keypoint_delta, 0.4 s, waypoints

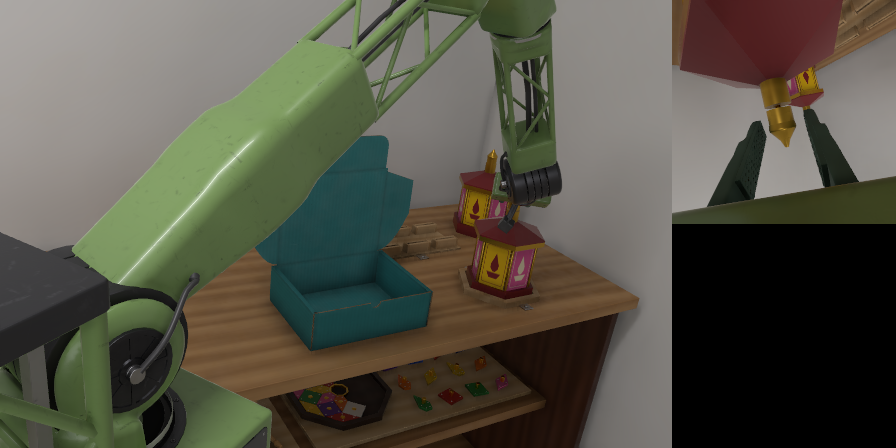R 433 470 1330, 19 49 85, -97 -1 22, 44. Base. Camera 681, 4 39 92, 100 -9 0

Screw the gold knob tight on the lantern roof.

R508464537483583422483584422 B500500500
